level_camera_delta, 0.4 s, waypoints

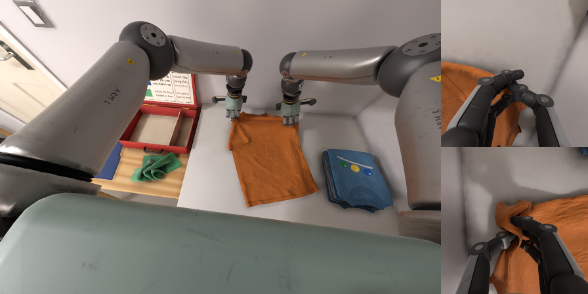R 334 585 491, 32 95 3, -5 5 -100, 3, tips 0 -6 142, 23 3 143, 0 15 147, -23 6 144. L 60 585 531, 2 99 12, 5 -12 99, 0, tips 0 -2 141, 23 6 141, 0 -15 150, -23 6 142. Base. Camera 653, 0 86 51, 100 0 0

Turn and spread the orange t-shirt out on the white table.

R500525523502495503497t500514492i500497499m500485494r500494498 L499526521504496499500t500488492i500500500m500523491r500500500 B500500500
